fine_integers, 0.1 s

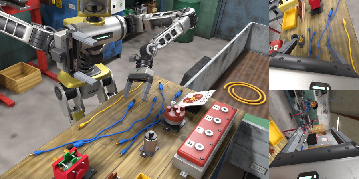R 520 -314 424, 97 25 -2, 2 2 100, 110. L 418 -54 144, 36 -63 -68, -89 -3 -45, 110. Base. Camera 1054 -646 767, -61 56 -56, 64 76 7
51953,-31448,42429,10863,14163,13694,11000,41827,-5400,14413,18062,-20761,11693,11000,0,0,0

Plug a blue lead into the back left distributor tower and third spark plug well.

51639,-32972,42904,11604,13303,14114,11000,41830,-5407,14414,18061,-20757,11695,11000,-1,-1,0
